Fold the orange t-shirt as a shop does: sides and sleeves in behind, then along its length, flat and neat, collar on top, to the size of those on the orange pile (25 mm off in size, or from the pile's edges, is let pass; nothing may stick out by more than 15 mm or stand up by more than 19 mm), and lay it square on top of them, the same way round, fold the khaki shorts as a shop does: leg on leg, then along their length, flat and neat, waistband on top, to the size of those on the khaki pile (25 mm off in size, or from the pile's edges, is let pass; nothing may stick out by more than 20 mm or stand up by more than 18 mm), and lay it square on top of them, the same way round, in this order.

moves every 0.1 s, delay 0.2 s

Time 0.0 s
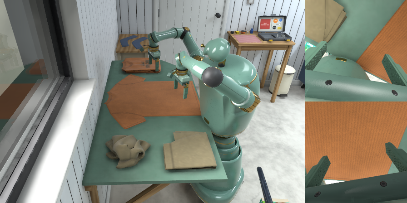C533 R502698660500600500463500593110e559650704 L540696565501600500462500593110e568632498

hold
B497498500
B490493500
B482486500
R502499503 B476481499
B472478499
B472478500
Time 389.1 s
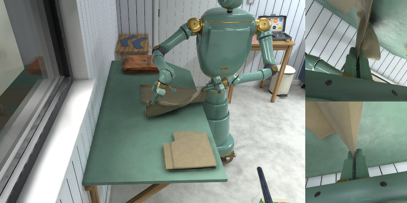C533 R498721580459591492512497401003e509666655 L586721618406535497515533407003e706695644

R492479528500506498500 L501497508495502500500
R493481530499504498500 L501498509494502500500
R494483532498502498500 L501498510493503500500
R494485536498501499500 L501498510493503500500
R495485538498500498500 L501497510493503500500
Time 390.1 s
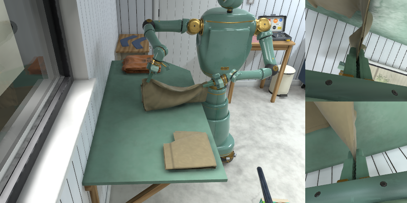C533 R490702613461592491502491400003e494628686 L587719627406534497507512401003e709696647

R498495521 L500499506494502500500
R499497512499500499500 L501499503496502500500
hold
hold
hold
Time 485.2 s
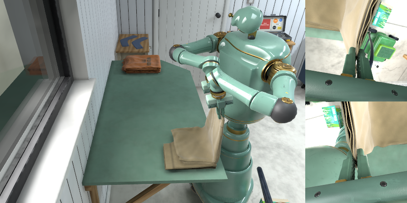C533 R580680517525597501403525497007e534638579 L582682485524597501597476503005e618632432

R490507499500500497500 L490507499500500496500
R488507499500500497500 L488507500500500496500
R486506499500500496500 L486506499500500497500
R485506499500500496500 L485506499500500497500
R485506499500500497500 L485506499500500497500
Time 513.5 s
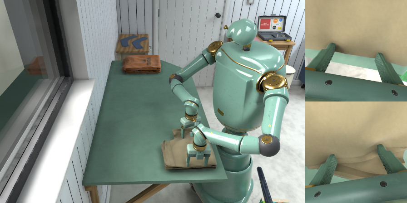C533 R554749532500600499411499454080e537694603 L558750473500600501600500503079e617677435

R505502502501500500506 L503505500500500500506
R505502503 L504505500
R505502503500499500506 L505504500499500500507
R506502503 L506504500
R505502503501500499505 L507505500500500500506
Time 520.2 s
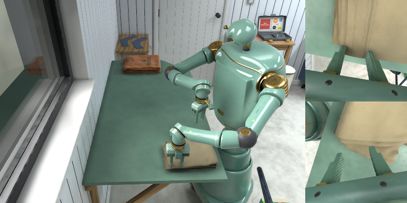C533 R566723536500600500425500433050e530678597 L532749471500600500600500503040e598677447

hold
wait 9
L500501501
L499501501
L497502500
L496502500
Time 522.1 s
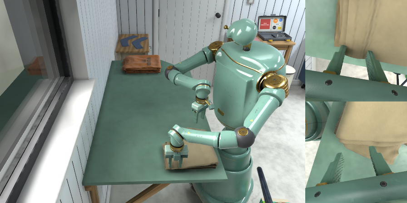C533 R566723536500600500425500433050e530678597 L530751471500600500600500503040e596679449

L495501500
L496502500
L497501500
hold
hold
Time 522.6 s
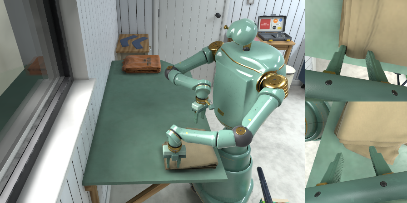C533 R566723536500600500425500433050e530678597 L528751471500600500600500503040e595679451

hold
R502501499500494499497 L500496500
R503503498500488498500 L500491500
R505505498500486499500 L500487500
R506507498499486499500 L501486500
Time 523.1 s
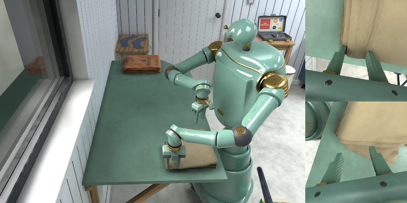C533 R566723536500600500426500432050e530678597 L527750471500600500600500503040e595678451

R507508498499486498500 L502488500
R507508498499486499495 L503491501
R509509498499484499500e509516498 L508494501
R511510498499483498500e510518498 L517497500
R512511497499482498500e511517498 L528498500
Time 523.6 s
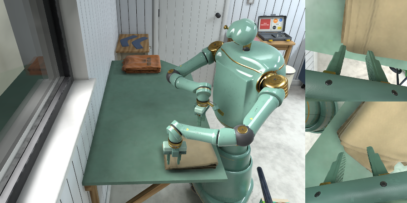C533 R569727534504600500447502415042e533684596 L528744471499600500600501503040e595676448

R512512497499482499495e512517498 L535499501
R513513498499482499500 L538499501
R512514498498482499500 L537500502
R509514499498482499500 L530500501
R506515499499483499500 L521501501
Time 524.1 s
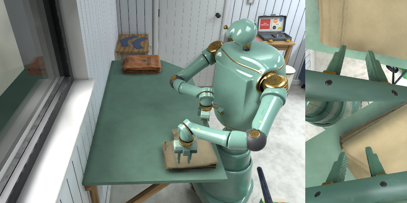C533 R576734533507600501481502402037e539694595 L543743472499600500600501503040e606675440

R503516499499490499500 L511506501
R501517500499497499497e512516506 L503512500
R500517501500500500500e512515506 L500515500
R500516501 L500516500
R501512500 L500513500
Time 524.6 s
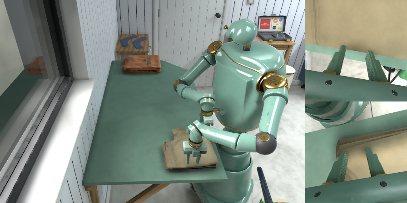C533 R579743532509600500504500400034e545702597 L552745472499600500600501503040e613676436

R501509500 L500509500
R500508500 L501508500
R499508501 L501508500
hold
hold
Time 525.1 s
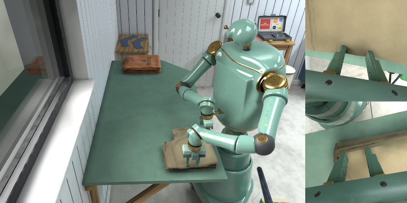C533 R579748532509600500504499400035e549706598 L552751472499600500600501503039e613678438

hold
R499496501 L502499499
R499487502 L502492499
R499483501 L502487500499499500500
R500484499501501500500 L504485500
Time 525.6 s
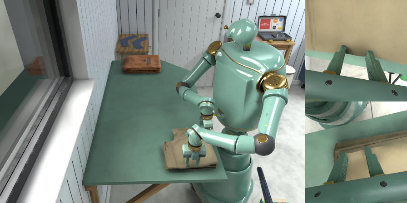C533 R579748532509600500504500400034e548705598 L552750472500600500600500503040e613678437

R501489490 L514489501
R502494478e505497479 L526495502
R503496465e512499470 L540498503
R504497459 L548499504
R504498463 L543499504
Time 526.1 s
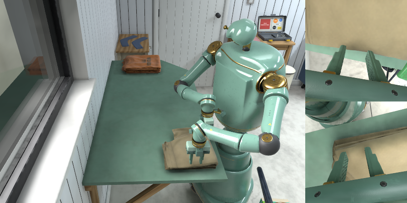C533 R579742530509600501503501400034e546701592 L556745473499600499600501504040e618675434

R503500472 L532500503
R501505485 L517505502
R500512495 L506511501
R500517499 L500514500
R500518500 L500515500
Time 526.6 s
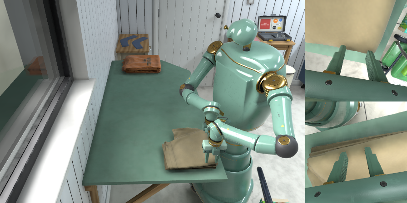C533 R581741512509600502503502400034e553699578 L576744474499600499600501504040e631673429

R500514500 L500513500
R499510501 L500510500
R499508500 L500511499
R499507500500500500500e505506503 L500512499
L500512499
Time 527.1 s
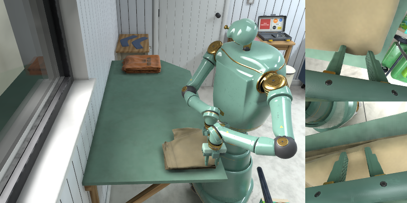C533 R581749511509600501503501400034e556703579 L577750475500600500600500504040e631676430

R499506501
hold
hold
R499500501 L500504499
R499493501 L500497499
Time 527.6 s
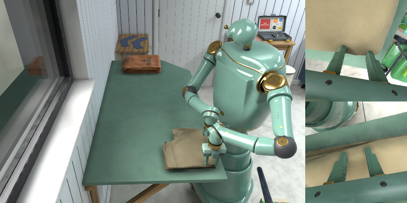C533 R581749511508600500504500400034e557704580 L577750475500600500600500504040e631676430

R499487501 L500492499
R499481502500501500503 L500488501
R495478510501507501500 L500490510
R490477519501514502503 L501495519
R486479525501517502500 L501498523
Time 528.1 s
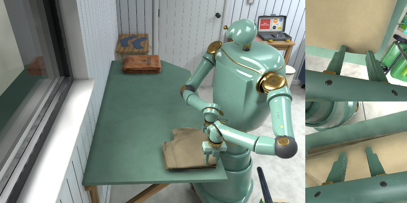C533 R580743512508600500501500400037e554701579 L577746475500600500600500504040e631674430

R484483527502517501500 L501499521500501500500
R487489520502515501500e484491516 L500504513
R491495512501514500500 L500509505
R493498508501513500500 L501512500
R493499508501513500500 L500514500
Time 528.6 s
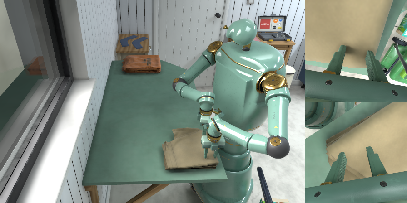C533 R573734523505600500475501403040e542694587 L577746484500600500600501503040e625677432

R493499508501513500500 L500513500
R492499507501513500500 L501512499
R492498506501512500500 L501514499
R491498507501512501500 L501515500
R491498507500513501500
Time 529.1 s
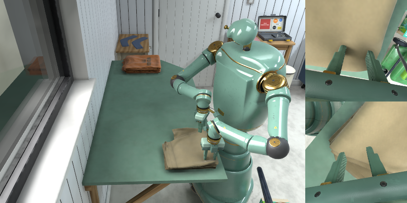C533 R569733527505600500449502414040e538691592 L577750484499600500600501503040e625679433

R492499506500513500500 L501514499
R492499506501513500500e496498508 L501509499
R491498507501513500500 L501502500
R491498507501512500500 L501496500
R493498507500512500500 L501490501
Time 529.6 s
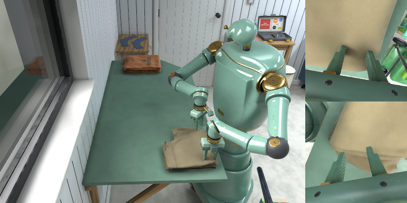C533 R565732531503600499430502429040e535689596 L577749484499600500600501503040e625679433

R494498508500513501500 L500490510
R493497508501513501500 L499493519
R492498508501513500500 L499496523
R493499508500512500500 L499499521
R493498508500512500500e498498509 L500504513
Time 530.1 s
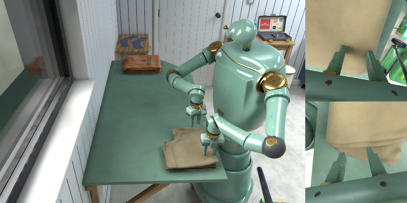C533 R560731535502600500415502448040e532686601 L577746490499600500600501503040e622678433

R493498507501513500500e498498508 L500509504
R493498507501513500500 L500512500
R493498507500512501500 L500513500
R493498508500511501500 L500513500
R493499508501510500500 L501512500
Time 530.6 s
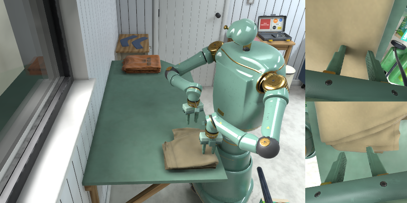C533 R556730539502600500405501470040e531684606 L576749494500600500600500503040e618681436

R494500505501510500500 L501513500
R494500503500509500500 L500515500500500499500
R496499502500505500500
L501513499
L500506498
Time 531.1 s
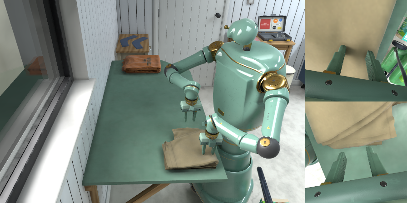C533 R554729543500600500401500488040e529682610 L576750494499600499600502503040e618682437

L499497497
L498485495
L497475493500500500503
L495471491
L491471487500500500504
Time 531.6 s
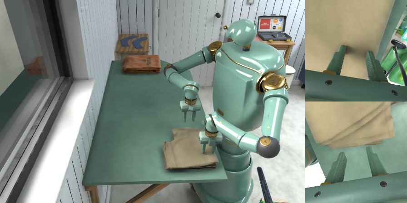C533 R553729542501600500401501488040e529681610 L576745493499600499600501503040e618680436

L487472483
L485473479
L484474477
L484476478500500500505
L486481481
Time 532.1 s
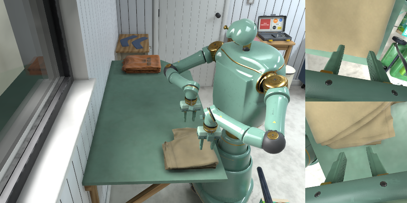C533 R553729542501600500401501488040e529681610 L569730484499600500600501503045e619670432

L489486485
L494492491
L498497497
hold
hold
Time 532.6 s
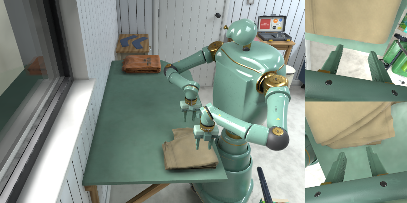C533 R553729542501600500401501488040e529681610 L564722476499600500600501504050e620664430

hold
hold
L500501500
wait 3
R493505496500501500500
R485511491
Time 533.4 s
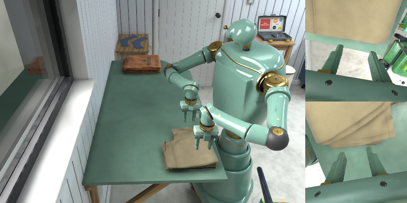C533 R553729542501600500401501488040e529681610 L563722476499600500600501504050e620664430

R482515488500501500500
R481517488500502501500e507514495
R483517490e508514496
R487516493499501501500e507512497
R492516495499501501500e506511499
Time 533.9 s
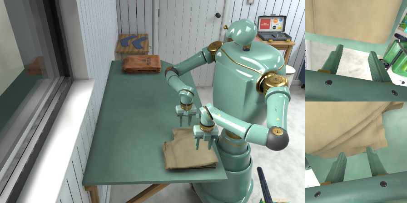C533 R547735538501600500401501490040e531685608 L563722476499600500600501504050e620664430

R496516497e506511499
R498514499e506509500
R499512500
R499509503
R500506506
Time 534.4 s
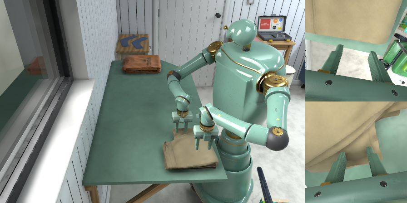C533 R542744535500600500400500491040e535691607 L563722476499600500600501504050e620664430

R500504508
R501503509
R500503510
R500504508
R500504506
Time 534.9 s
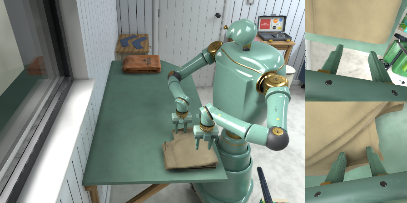C533 R541748538500600500400500491040e536693610 L563722476499600500600501504050e620664430

R500503505
R500503504
R500503503
R500503502
R500503502
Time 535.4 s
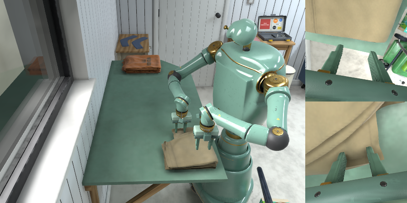C533 R541750541500600499400500491040e536694613 L563722475499600500600501504050e620664430

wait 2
R500503502
R500502502
R501498502
R502492502
R503485502
R505481501
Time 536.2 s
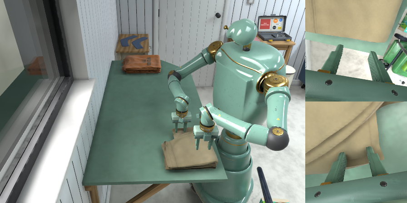C533 R541749542500600499400500491040e536694614 L563723475499600500600501504050e620664430

R509482499
R513484497
R519485495
R523486494
R522489495
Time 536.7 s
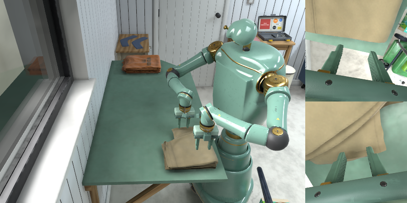C533 R546740541499600500400499491040e533689612 L563722476499600500600501504050e620664430

R519492496e500498489
R511495497
hold
hold
hold
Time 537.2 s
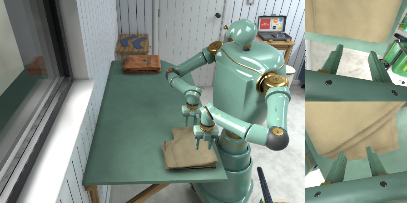C533 R555735539499600500400499491040e532686607 L563722476499600500600501504050e620664430

R507504506500500499500
R514509512
R516513514
R514515512
R509515507
R505515503
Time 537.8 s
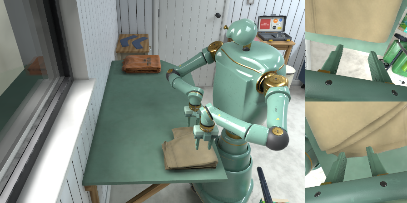C533 R560740543500600500400500491040e533689610 L563722476499600500600501504050e620664430

R502515501
R501513501e508511503
R501511501
R500509500
R500508501
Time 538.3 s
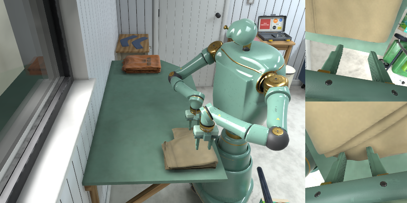C533 R562748545500600500400500491040e537695612 L563722476499600500600501504050e620664430

R500505500
R500503500
hold
L500500500
hold
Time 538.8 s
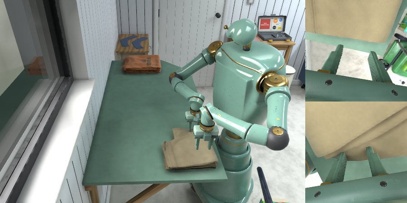C533 R562750545500600500400500491040e538697613 L563722476499600500600501504050e620664430

hold
R499494501
R498487501
R497484500501501500500
R496485500
R489490501
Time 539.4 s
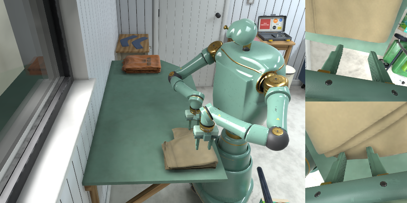C533 R562746545500600500400500492040e537695613 L563723476499600500600501504050e620664430

R481496501
R474498500
R470499500e499498508
R472499501e500500507
R478500501500500501500
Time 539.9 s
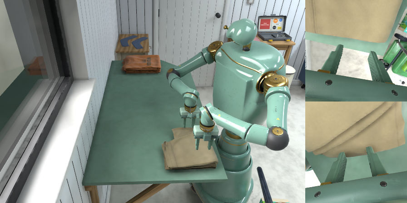C533 R552743545501600501400501492040e534690614 L563722476499600500600501504050e620664430

R487505501
R494509501
R498512501
R499514500
R500513500
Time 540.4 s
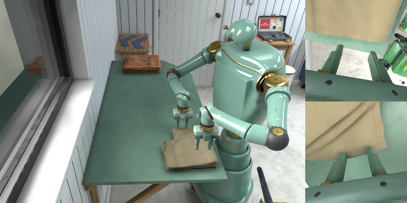C533 R544745545500600501400501492040e534691616 L563723476499600500600501504050e620664430

R500509500
R500507500
R500505500
R500505501
hold
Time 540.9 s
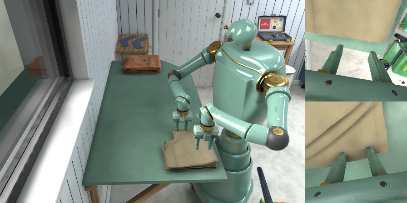C533 R543750545500600500400500492041e536694616 L563722476499600500600501504050e620664430

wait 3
R500499501
R500493501500500501500
R501486500500499501500
R501481499500499501500
R498480494
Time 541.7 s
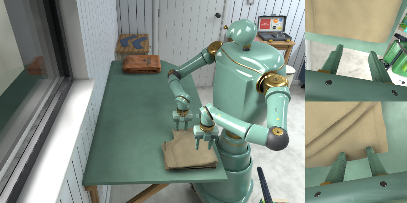C533 R543749545500600500400500492040e536693617 L563723475499600500600501504050e620664430

R496481489
R495482485
R496485485
R497491491
R499497497
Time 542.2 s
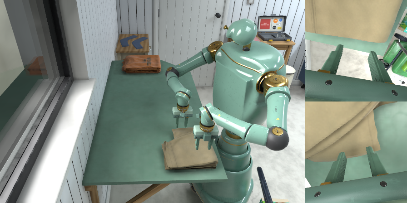C533 R542739541500600500400500491040e532687612 L563723476499600500600501504050e620664430

hold
hold
R495500491500500500496
R489500481500500500493
R486501475e504503477
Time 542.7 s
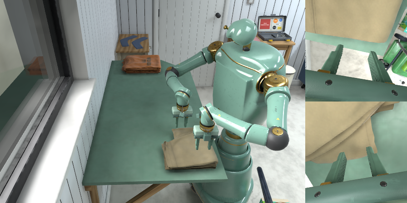C533 R541737538500600500400500491040e531686609 L563723476499600500600501504050e620664430

R485502473500500500496
R485502473
R486502473499500501497
R488503475
R489503478
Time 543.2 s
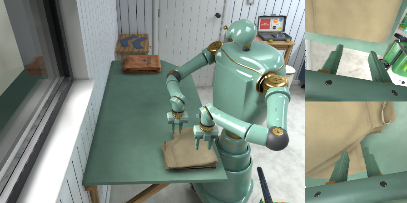C533 R534737525500600501400500491029e533686597 L563723475499600500600501504050e620664430

R491506481
R494509483
R496511487
R496511491
R496510496
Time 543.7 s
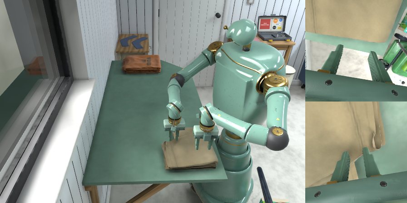C533 R528741513500600500400500491026e537685585 L563723476499600500600501504050e620664430

R495509498
R492507500
R491504500
R491503500
R492503500
